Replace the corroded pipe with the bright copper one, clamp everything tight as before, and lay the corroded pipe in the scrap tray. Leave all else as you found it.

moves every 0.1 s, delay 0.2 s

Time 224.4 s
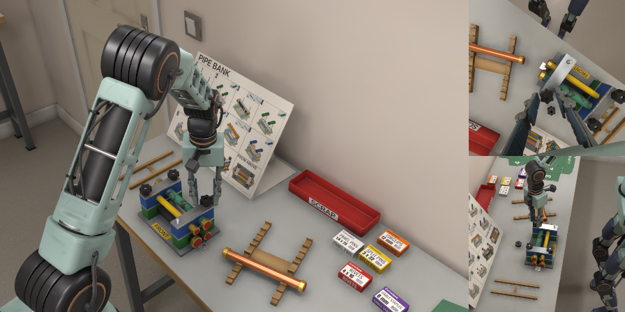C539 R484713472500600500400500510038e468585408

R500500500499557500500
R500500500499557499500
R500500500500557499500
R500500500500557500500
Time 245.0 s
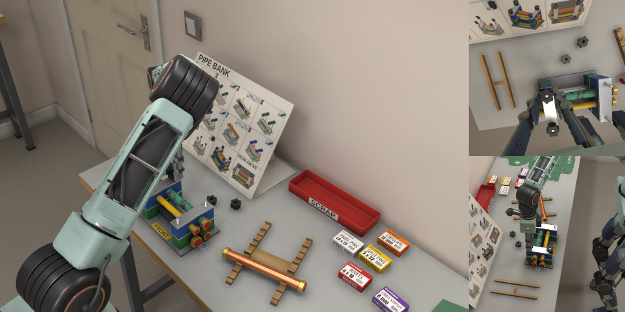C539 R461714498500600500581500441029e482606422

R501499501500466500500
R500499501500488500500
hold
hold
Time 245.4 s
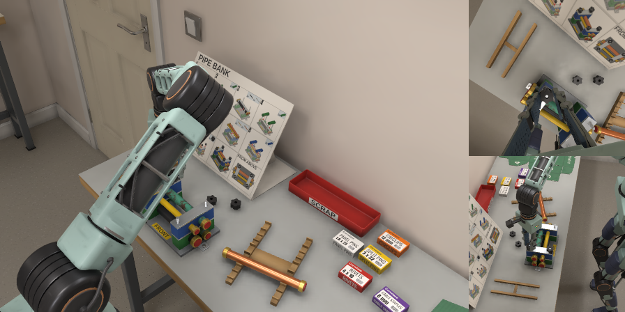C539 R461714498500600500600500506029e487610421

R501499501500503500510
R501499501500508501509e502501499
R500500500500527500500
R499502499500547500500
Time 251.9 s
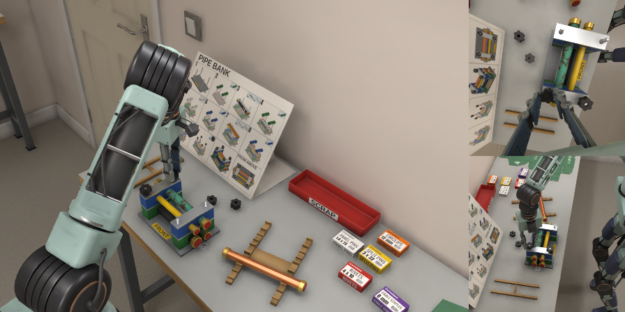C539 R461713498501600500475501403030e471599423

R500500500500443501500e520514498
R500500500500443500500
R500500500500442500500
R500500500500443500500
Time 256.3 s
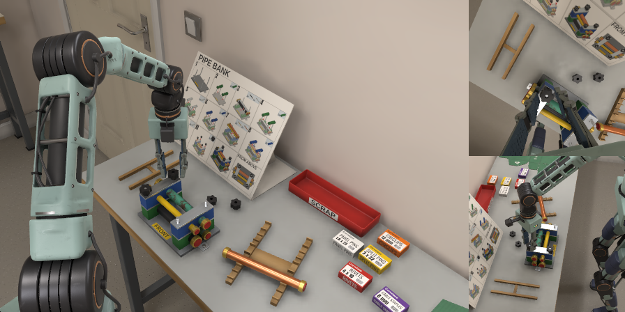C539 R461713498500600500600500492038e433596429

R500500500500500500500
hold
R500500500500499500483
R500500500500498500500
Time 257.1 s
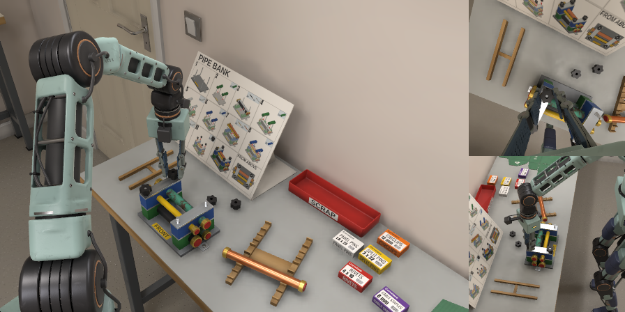C539 R461713498500600500599500487029e433597429

R500500500501443501500
R500500500501442501500
R500500500500444501500e521498496
R500500500500443501500
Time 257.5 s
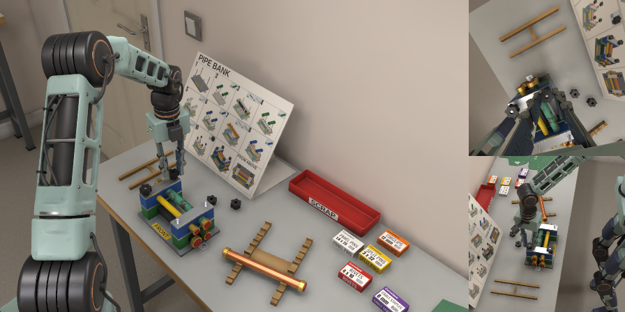C539 R461713498500600500579500561029e439595428

R500500500500443501500
R500500500500443501500
R500500500500443501500
R500500500500443501500
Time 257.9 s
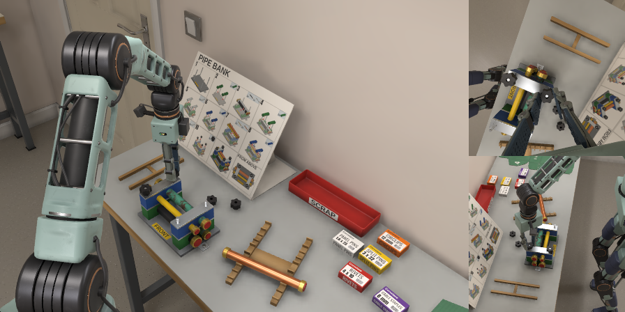C539 R461713498500600500505500600029e447594426

R500500500500442501500
R500500500500443501500
R500500500500443501500
R500500500500443501500
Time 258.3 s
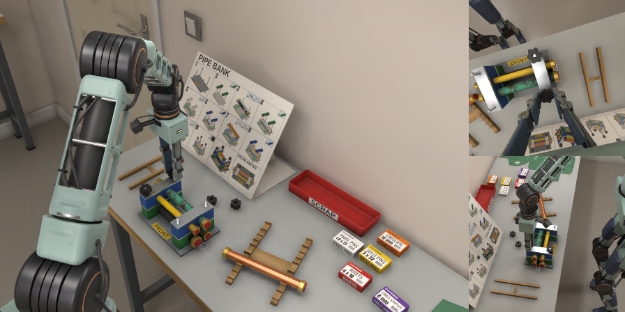C539 R461713498501600500427501568029e454595425

R500500500500442501500
R500500500500442501500
R500500500500444501500
R500500500500444501500
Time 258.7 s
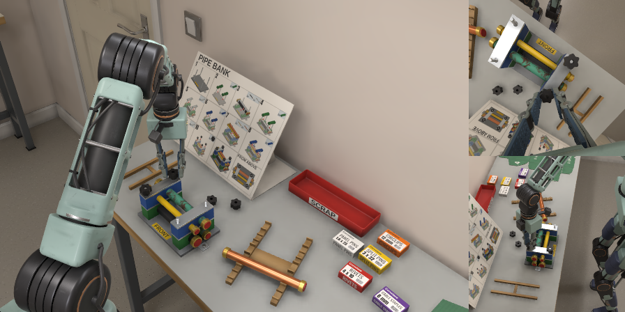C539 R461713498501600500401501487029e461596424

R500500500500442501500
R500500500499443501500
R500500500499443501500e522511498
R500500500500443501500
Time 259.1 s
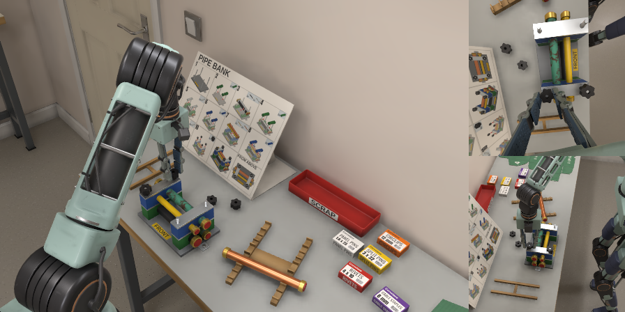C539 R461713498501600501445501416029e468598423

R500500500500443501500
R500500500500442501500
R500500500500443501500
R500500500500443500500
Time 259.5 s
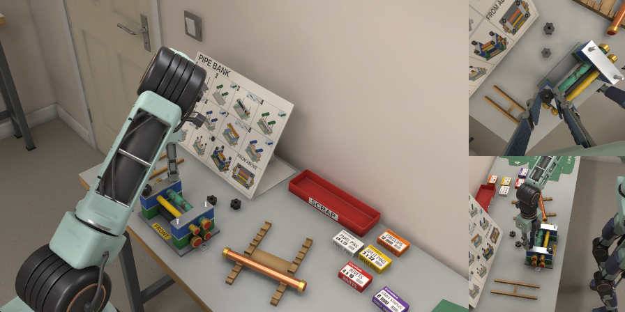C539 R461713498500600500529500404029e477602422

R500500500500442500500
R500500500500443500500
R500500500500447500500
R500500500500467500500
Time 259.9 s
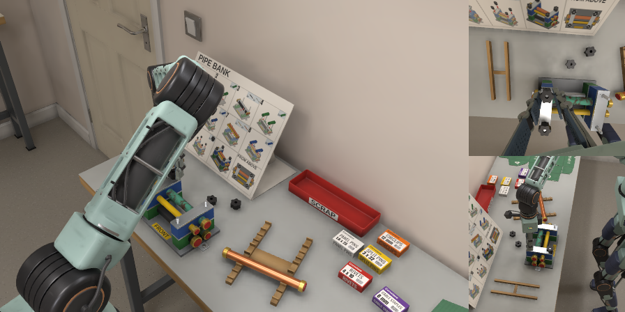C539 R461713498500600500592500460029e484607421

hold
R500500500500498500500
hold
hold
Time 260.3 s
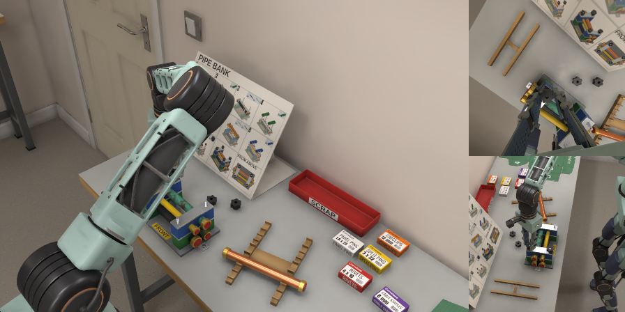C539 R461713498500600500599500510029e487610421

R500500500500502500510
R500500500500508500509
R500500500500527500500e497497500
R500500500500546500500
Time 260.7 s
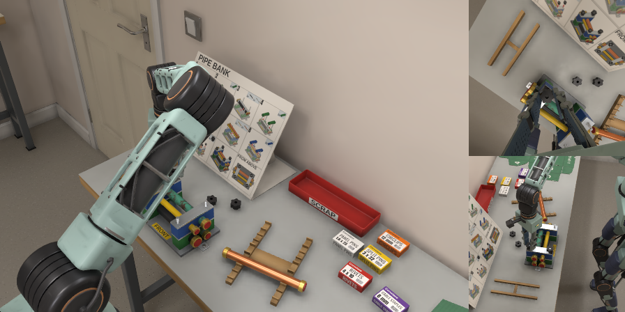C539 R461713498500600500600500509029e487610421

R500501500500553500500
R499500500500555500500
R500500500500557500500
R500500500499556500500
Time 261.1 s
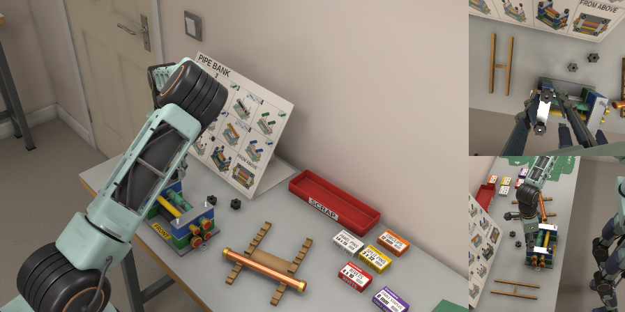C539 R461713498500600500588500453038e483607421

R500500500499555500500
R500499500500556500500
R500500500500556500500
R500500500499556500500
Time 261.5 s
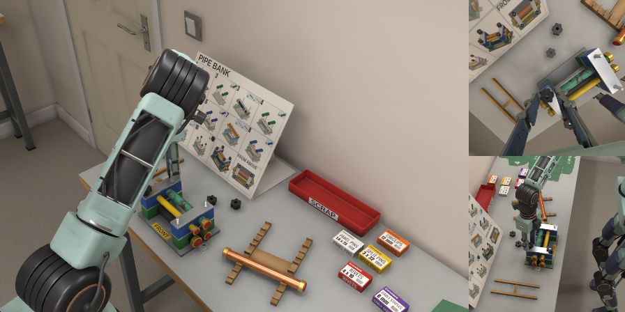C539 R461713498500600500532500405038e476602422

R500500500499555499500
R500500500500556499500
R499500500500556500500
R500500500500557500500e487496502
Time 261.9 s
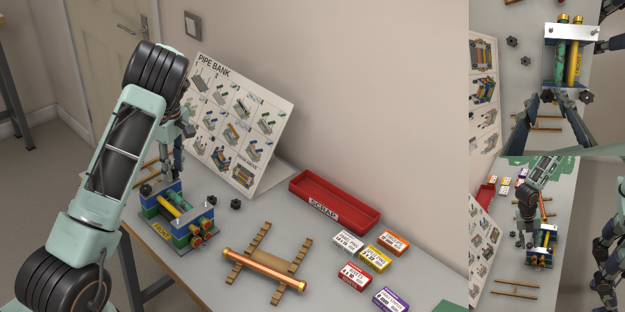C539 R461713498500600500441500419038e469598423

R500500500499556500500
R500499500499555500500
R500499500500556499500
R500500500500555499500
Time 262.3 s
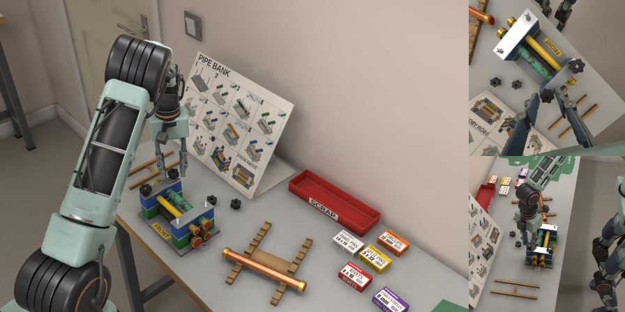C539 R461713498500600500400500492038e462596424

R500500499500555500500
R500500500500556500500
R500500500499556500500
R500500501499557500500
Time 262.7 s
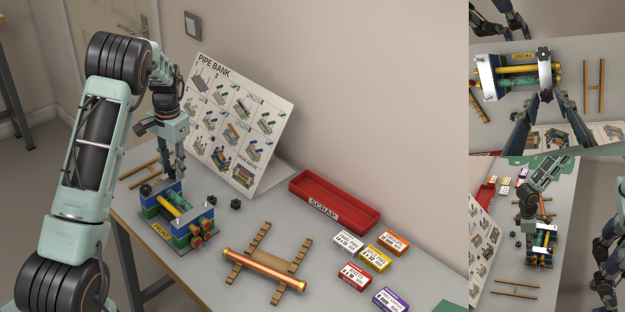C539 R461713498500600500428500569038e454594425

R500501500500556499500
R500500499500555499500
R500500500500556500500
R500500500500557500500
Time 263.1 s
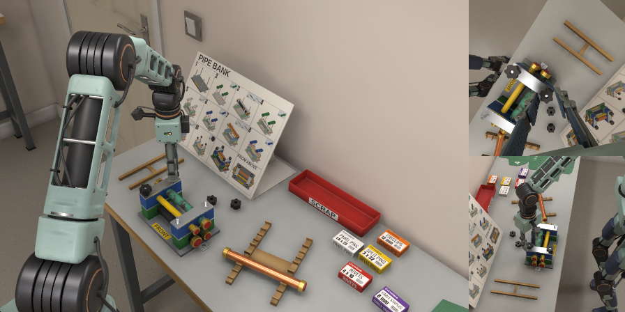C539 R461713498500600500495500600038e447594426

R500500500499556499500
R500500500499551499500
R500500500500532500500
R500500500500511500500
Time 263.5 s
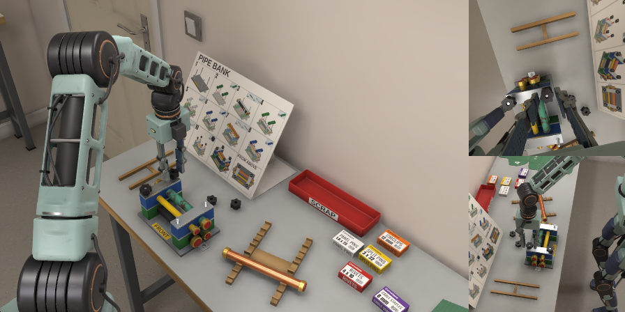C539 R461712498500600500578500562038e439595428

hold
hold
hold
hold
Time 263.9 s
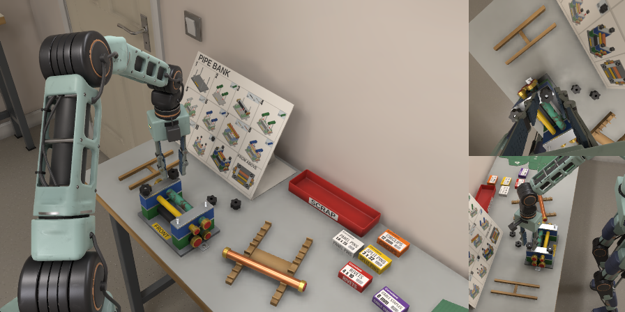C539 R461712498500600500593500537038e437595428

R500500500500498500462
R500500500500493500500
R500500500500474500500
R500500500500454501500
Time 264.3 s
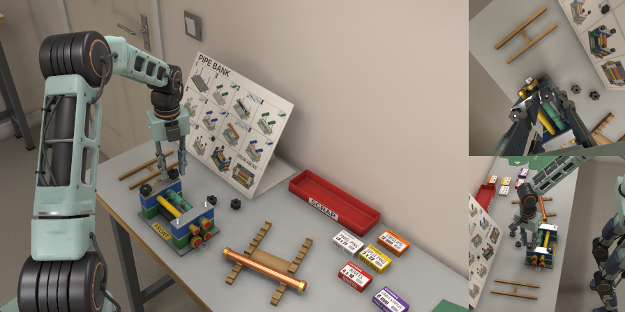C539 R461713498500600500592500540031e437595428

R500500500500446501500
R500500500501444501500
R500500500500444501500e521498496
R500500500500444501500
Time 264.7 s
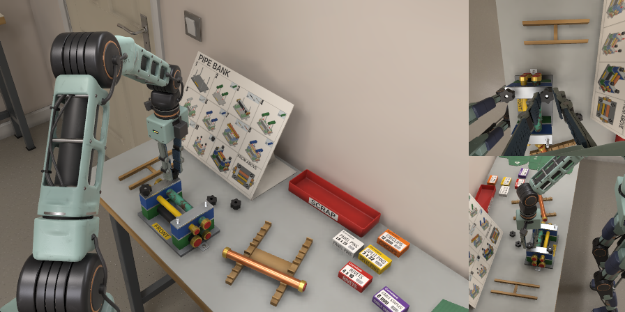C539 R461713498500600500547500588029e442595427

R500500500501444501500
R500500500500444501500
R500500500500443501500
R500500500501443501500
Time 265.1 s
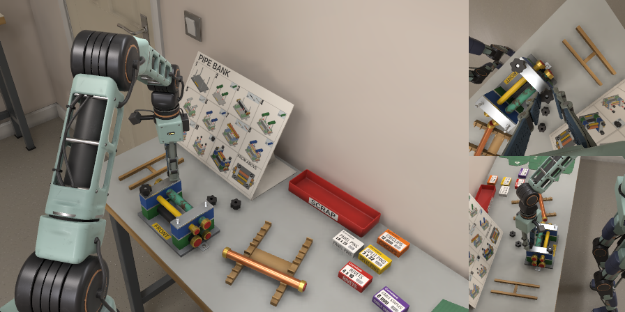C539 R461713498500600500465500594029e450594426

R500500500500444501500
R500500500500444501500
R500500500501445501500
R500500500501444501500
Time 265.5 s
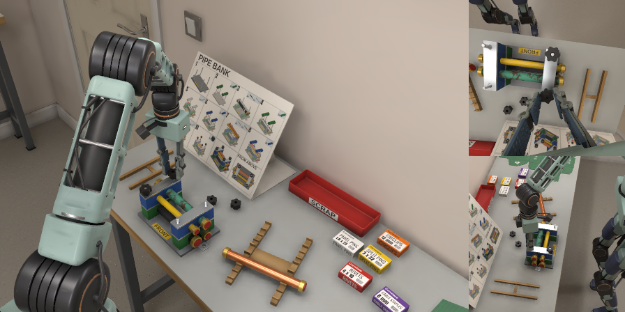C539 R461713498501600500406501534029e457595425

R500500500500444501500
R500500500500443501500
R500500500500444501500
R500500500500445501500
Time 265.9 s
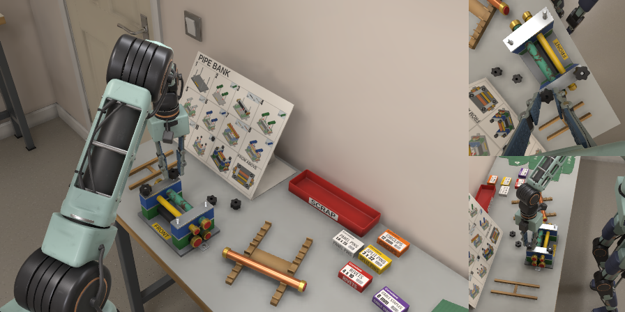C539 R461713498501600500408501461029e464596424

R500500500500444501500
R500500500500444501500e521511498
R500500500499444501500
R500500500499444501500
